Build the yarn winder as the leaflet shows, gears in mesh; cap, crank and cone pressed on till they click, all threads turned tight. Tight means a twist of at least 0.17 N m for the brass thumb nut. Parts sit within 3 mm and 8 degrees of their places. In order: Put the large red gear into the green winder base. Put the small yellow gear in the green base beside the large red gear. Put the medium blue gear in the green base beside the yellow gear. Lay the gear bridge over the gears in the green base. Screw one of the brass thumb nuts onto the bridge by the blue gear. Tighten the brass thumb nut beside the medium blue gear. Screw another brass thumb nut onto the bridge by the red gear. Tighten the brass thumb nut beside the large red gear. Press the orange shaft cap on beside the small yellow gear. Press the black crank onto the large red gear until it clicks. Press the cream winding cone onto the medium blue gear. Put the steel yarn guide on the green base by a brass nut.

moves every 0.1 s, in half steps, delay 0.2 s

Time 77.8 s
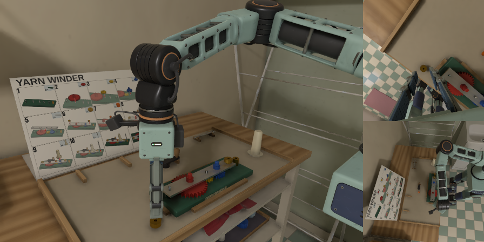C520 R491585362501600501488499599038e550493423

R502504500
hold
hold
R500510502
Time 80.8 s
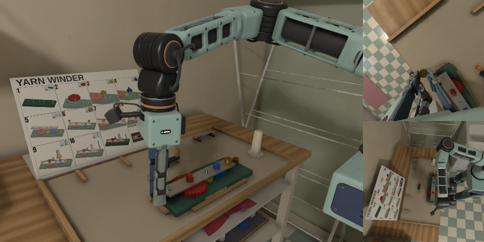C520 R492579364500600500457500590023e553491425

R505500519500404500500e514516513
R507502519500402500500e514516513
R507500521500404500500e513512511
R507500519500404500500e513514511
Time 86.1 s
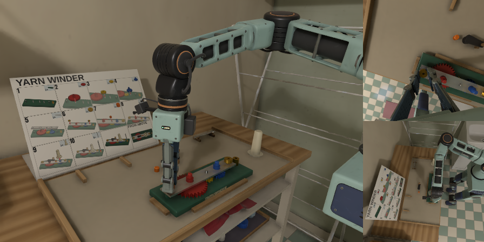C520 R497584382500600500532500595023e566497434

R498500499500616500500e497484495
R498500500500618500500
R498500500500618500500e499482494
R498500500502610500500e497488495
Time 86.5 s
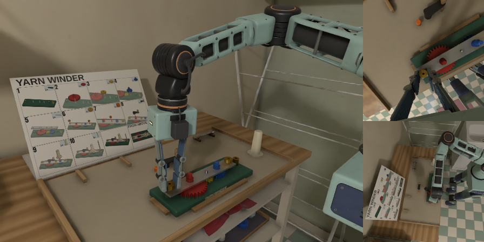C520 R497584382500600500594500535023e566493433

R500500500500568500500
R500500500500526500500
hold
hold
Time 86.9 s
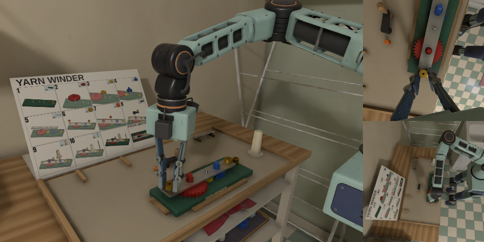C520 R497584382500600500593500463023e565490432

hold
R500500500500466500510
R500500500500432500500
R500500500500408500500e501518506
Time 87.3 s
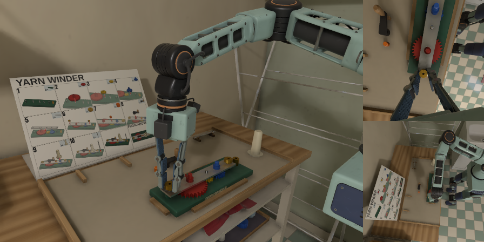C520 R497584382500600500593500464023e565490432

R500500500500390500500
R500500500500382500500e501520506
R500500500500382500500
R500500500500384500500e501520506
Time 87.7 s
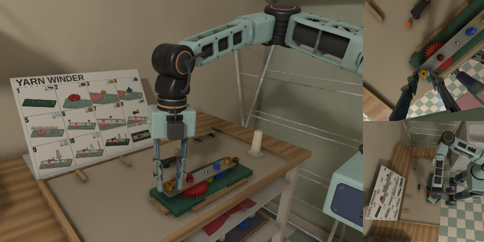C520 R497584382500600500593500536033e565493433

R500500502500382500500
R500502502500380500500e501518504
R500500500500382500500
R500500498500382500500e499516502
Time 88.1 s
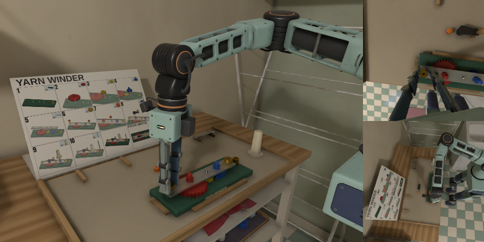C520 R497584382500600500531500595033e566497434

R500500500500382500500
R500502500500382500500e501518504
R500500500500380500500
R500500500500382500500e500512502
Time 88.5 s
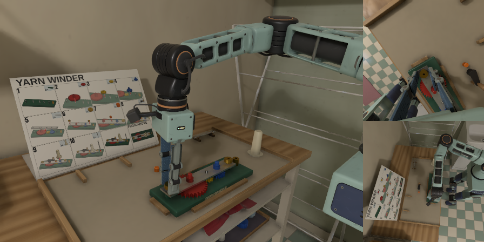C520 R497584382500600500445500584033e566500435

R500500500500382500500
R502500500500382498500e500512502
R502500500500382498500
R500500500500382500500e500512502
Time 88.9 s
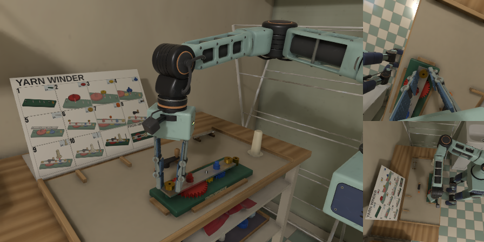C520 R497584382500600500400500510033e566502435

R498500500500380500500
R500500500500382500500e500512502
R500500500500380500500
R500500500500380500500e500508500
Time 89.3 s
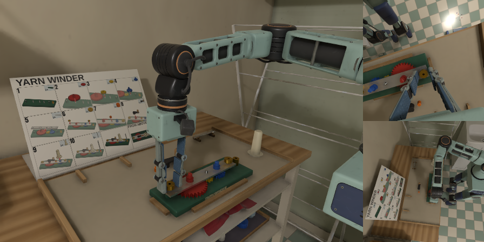C520 R497584382500600500430500429033e566504436

R500500500500394500486
R500500500500466500500e500502500
R500500500500540500500
R501500498500588500500e498498499
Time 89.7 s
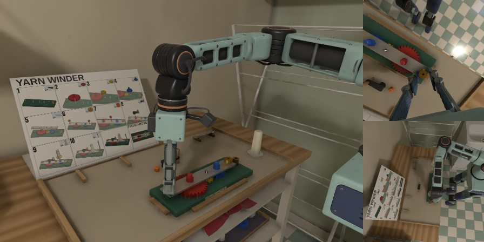C520 R497584382500600500500500400027e567506436

R501500498500610500500
R501500498500616500500e500496500
R501500498500618500500
R501500498500620500500e500494500
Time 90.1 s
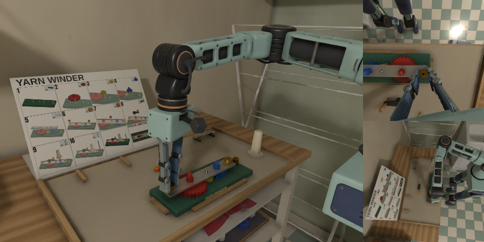C520 R497584382500600501438500422024e566505436

R501500498500618500500
R500500498498618500500e502490500
R500500498498618500500e502492500
R500500498500618500500e500496500
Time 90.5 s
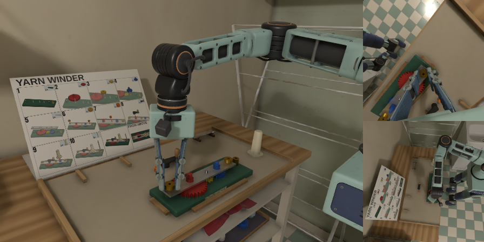C520 R497584382500600501400500500024e566503436

R500500498500616500500
R500500498500618502500e500490498
R500500498500620502500
R500500498500618500500e499484496
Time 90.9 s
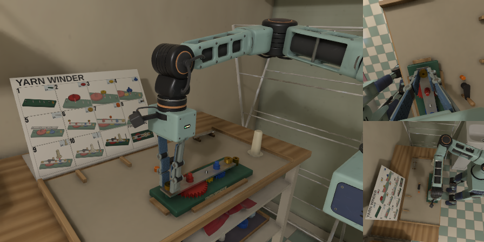C520 R497584382500600500437500578024e566501435

R500500498500618500500e499484496
R500500498500618500500e500490498
R500500498500618500500
R500500500500620500500e499484496
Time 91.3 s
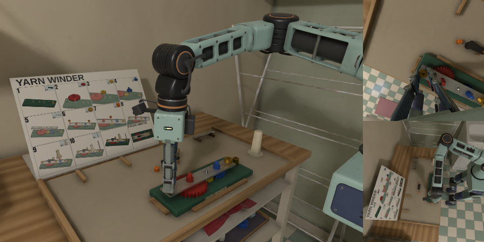C520 R497584382500600500521500598024e566498435

R500500500500616500500
R500500500500616500500e499482494
R500500500500620500500e499488496
R500500500500620500500
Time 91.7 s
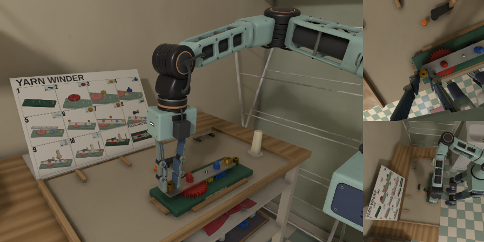C520 R497584382500600500589500546024e566495434

R500500500500610500500e496478491
R500500500500570500500
R500500500500526500500
hold
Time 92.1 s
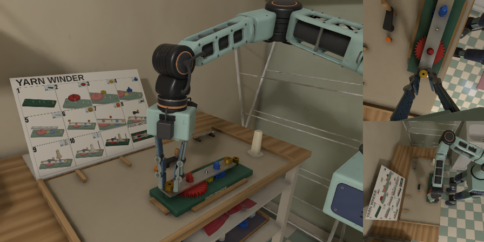C520 R497584382500600500594500466024e566491432

hold
hold
R500500500500494500510
R500500500500468500509e499510502
R500500500500436500500
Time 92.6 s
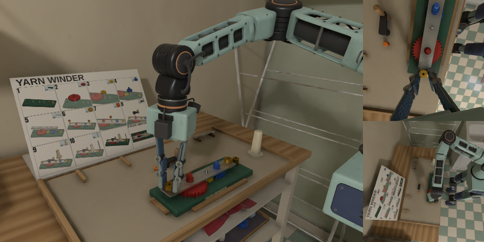C520 R497584382500600500592500461024e566490432

R500500500500408500500e501518506
R500500500500390500500
R500500500500384500500e501520506
R500498500502384500500
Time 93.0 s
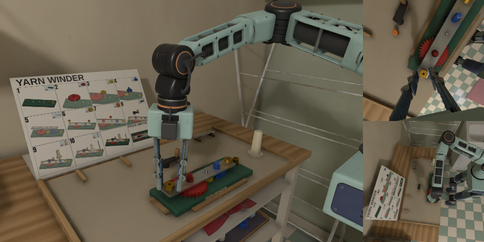C520 R497584382500600500600500504033e566492433

R500500500500382500500e501520506
R500500500500382500500
R500500502500382500500e503518505
R500500498500380500500
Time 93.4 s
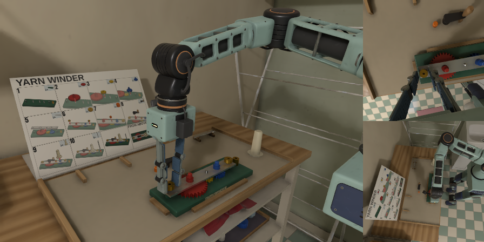C520 R497584382500600500560500580033e566496434

R500502500500380500500e501516504
R500500500500382500500
R500500500500382500500e500512502
R500500500500382500500e500514502
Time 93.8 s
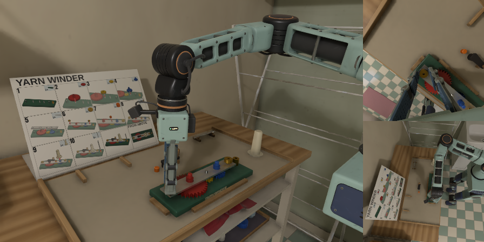C520 R497584382500600500475500597033e566500435

R500500500500384500500e500514502
R500500500500384500500
R502500500500382498500e500510502
R500500500500382498500
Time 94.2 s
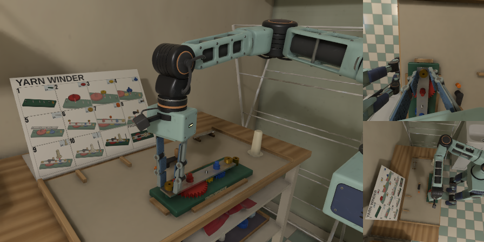C520 R497584382500600500409500542033e566502435

R500500500500382500500e500514502
R500500500500382500500
R500500500500382500500e500512502
R500500500500380500500
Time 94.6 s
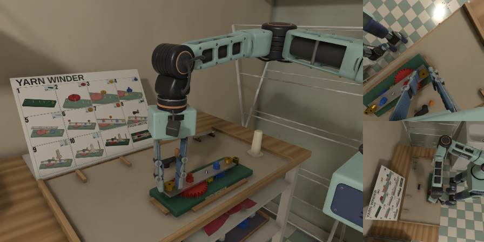C520 R497584382500600500410500456033e566504436

R500500500500380500500e500512502
R500500500500396500486
R500500500500464500500
R500500500500540500500e497496497
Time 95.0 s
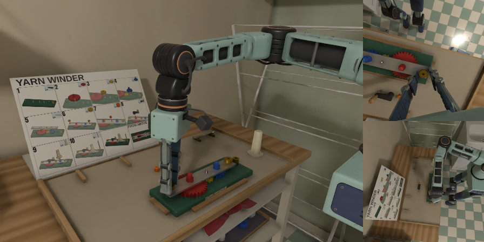C520 R497584382500600500468500405033e567506436

R500500498500588500500e498500499
R500500498500610500500
R500500498500618500500e498492499
R500500500500620500500
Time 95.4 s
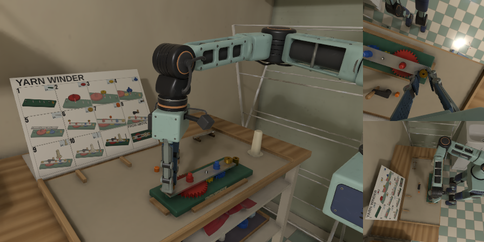C520 R497584382500600500466500406024e566506436

R500500500500618500500e500490498
R500500498500618500500
R500500498500620500500e500490498
R500500498500618500500e500496500
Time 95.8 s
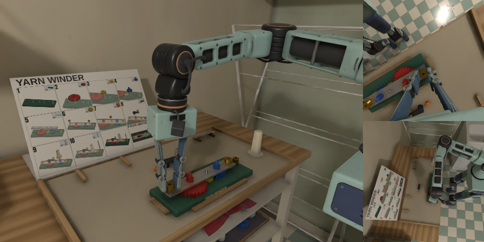C520 R497584382500600500406500466024e566504436

R500500500500618500500
R500500500500618500500e500490498
R500500498500618500500
R500500498500620500500e500490498
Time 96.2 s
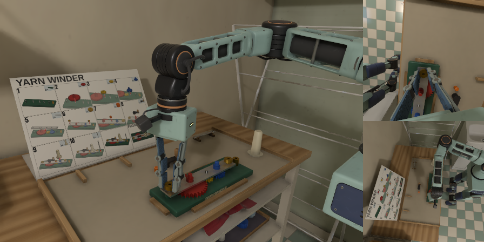C520 R497584382500600500415500552024e566502435

R500500498500620500500
R500500500500616500500e500490498
R500500498502618500500
R500500498502618500500e500488498
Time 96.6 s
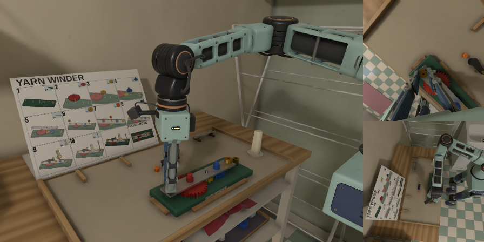C520 R497584382500600500477500597024e566499435

R500500500500618500500
R500500500500620502500e499488496
R500500498500618500500
R500500498500618500500e499480494
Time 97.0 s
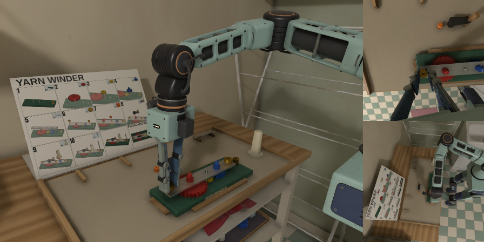C520 R497584382500600500570500572024e566496434

R500500498500618500500e499482494
R500500500500610500500
R500500500500568500500
R500500500500526500500
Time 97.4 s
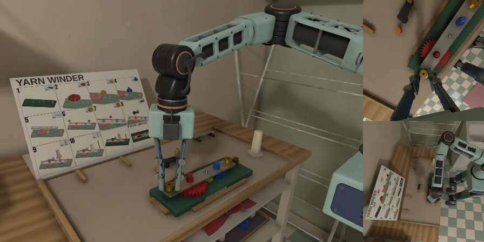C520 R497584382500600500600500491024e566492433

hold
hold
R500500498500466500510e501514506
R500500498500432500509
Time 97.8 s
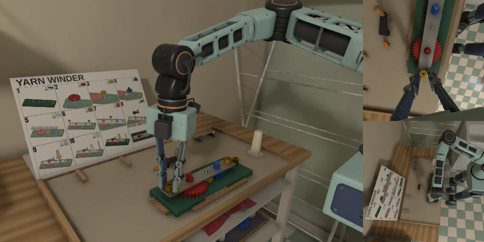C520 R497584382500600500592500461024e565490432

R500500500500406500500e501518506
R500500502500390500500
R500500502500384500500e504520507
R500498500500380500500
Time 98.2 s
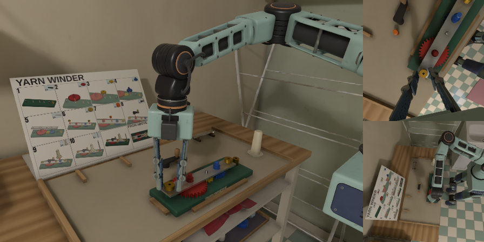C520 R497584382500600500600500504033e565493433

R500500498500380500500e501516504
R500500500500382500500e501518504
R500500500500384500500
R500500500500382500500e501516504
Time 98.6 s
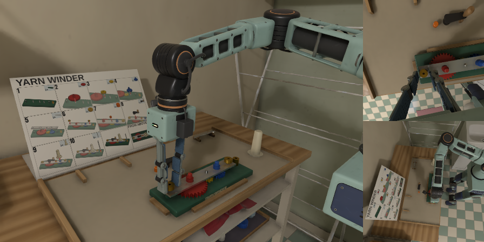C520 R497584382500600500560500580033e566496434

R500500500500382500500
R500502500500382500500e501516504
R500500500500382500500
R500500500500380500500e500512502
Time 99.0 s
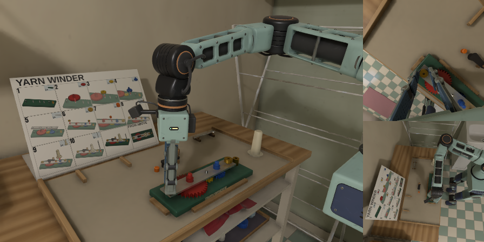C520 R497584382500600500487500599033e566500435

R500500500500380500500e500514502
R500500500500382500500
R500500500500384500500e498512500
R502500500500382500500
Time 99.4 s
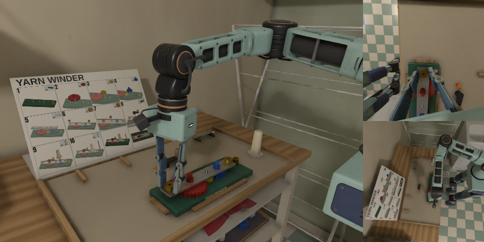C520 R497584382500600500409500541033e566503436

R500500500500382500500e498512500
R500500500500382500500
R500500500500380500500e498508499
R500500500500380500500e498508499
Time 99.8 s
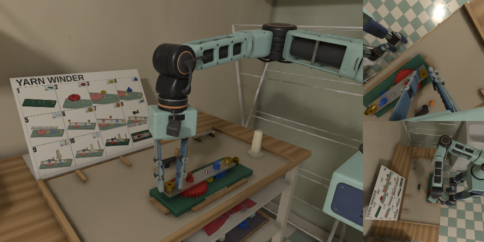C520 R497584382500600500410500456033e567504436

R500500500500382500500e498508499
R500500500500394500486e500508502
R500500500500462500500
R500500500502540500500
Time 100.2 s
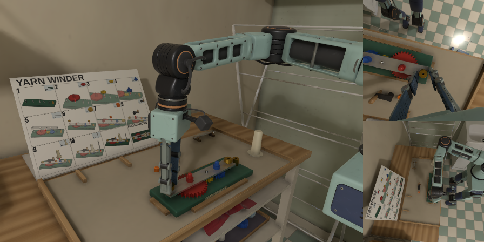C520 R497584382500600500478500402033e567506436

R500502498500588500500e497494497
R500502500500610500500e500502500
R500502500500620500500
R500502498500620500500e500494500
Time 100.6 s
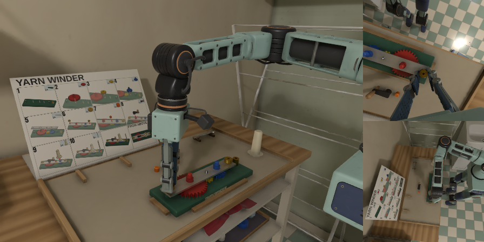C520 R497584382500600501467500406024e566505436

R500502498500618500500
R500502498500620500500e500490498
R500502498500618500500e502496501
R500502500500618500500
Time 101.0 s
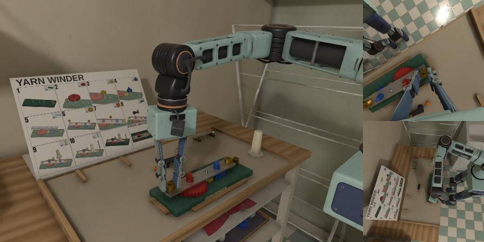C520 R497584382500600500406500467024e566504436

R500502500500618500500e500490498
R500502498500620500500
R500502498500620500500e500490498
R500502498500616500500e500490498
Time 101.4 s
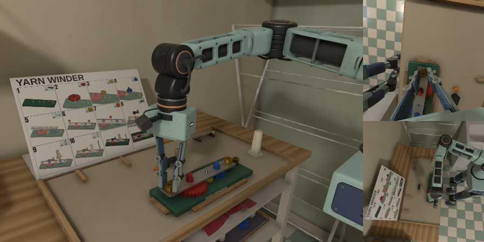C520 R497584382500600500415500552024e566502435

R500502498500616500500e500490498
R500502498502618500500e500488498
R500502498502620500500e497488497
R500502500500618500500
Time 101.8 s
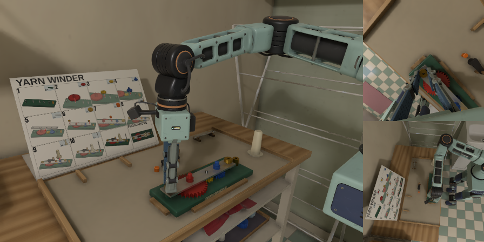C520 R497584382500600500487500599024e566499435

R500500500500618500500e499486496
R500500500500618500500
R500500498500618500500e497484495
R500500498502618500500e497488497
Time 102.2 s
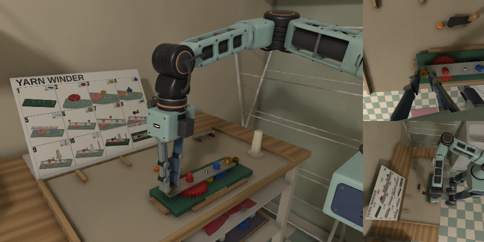C520 R497584382500600500569500572024e566496434

R500500500500618500500
R500500500500610500500
R500500500500570500500e499490496
hold
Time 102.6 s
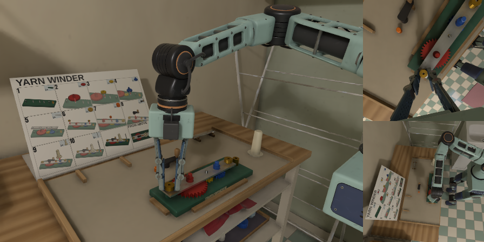C520 R497584382500600500600500491024e566493433

hold
R500500500500500500500
hold
hold
R500500500500468500510
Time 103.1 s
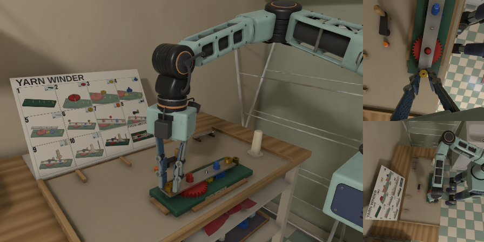C520 R497584382500600500592500461024e566491433

R500500500500432500509
R500500500500406500500e501518506
R500500500500390500500
R500502500500382500500e501520506
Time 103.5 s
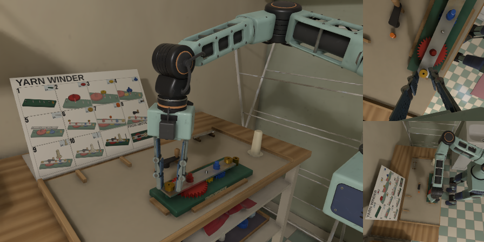C520 R497584382500600500600500493033e566492433

R500500500500382500500
R500500500500382500500e501522506
R500500500500382500500
R500500500500382500500e501516504
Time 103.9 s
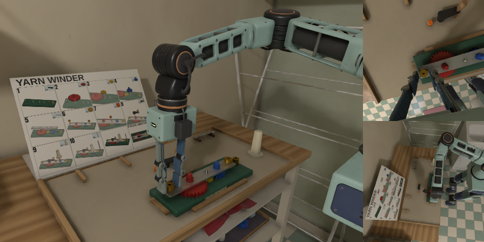C520 R497584382500600500569500573033e566496434

R500500500500382500500
R500500500500382500500e500512502
R500500500500380500500
R500500500500382500500e501518504
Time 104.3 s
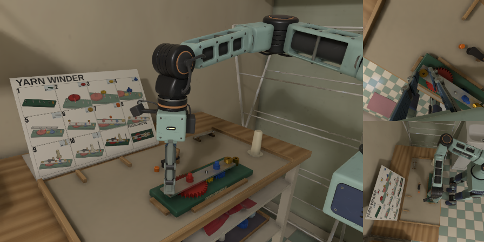C520 R497584382500600500487500599033e566499435

R500500500500382500500
R500500500500382500500e500512502
R500500498500382500500
R500500500500382500500e500514502
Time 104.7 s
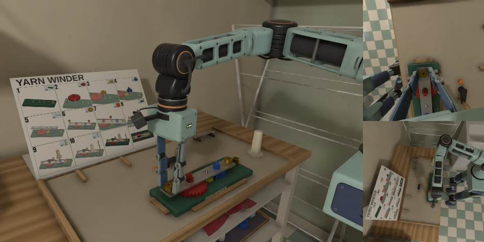C520 R497584382500600500414500552033e566502435

R500500500500382500500
R500500500500382500500e498512500
R500500500500380500500
R500500500500382498500e498506499
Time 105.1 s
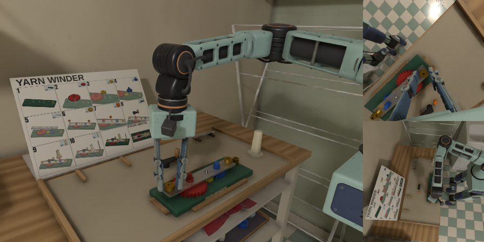C520 R497584382500600500406500466033e567504436

R500500500500382498500
R500500500500382500500e500512502
R500500500500394500481
R500502500500464500500
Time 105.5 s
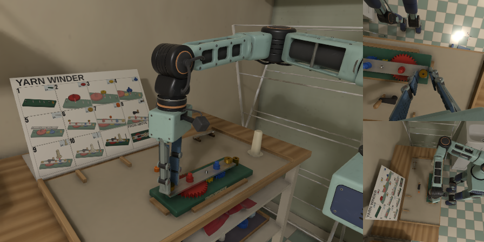C520 R497584382500600500468500405033e566506436

R500502500500540500500e500502500
R501500498500588500500
R501500498500610500500e500492498
R500500498500618500500e500492498
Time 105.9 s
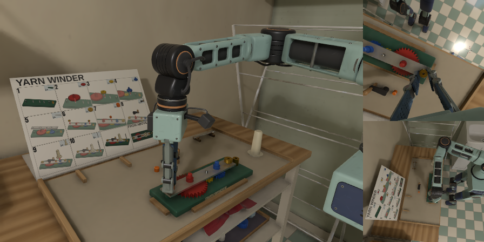C520 R497584382500600500476500403024e566507436

R500500500500618500500e500492498
R500500500500618500500e500496500
R500500498500618500500
R500500498500620500500e497488497
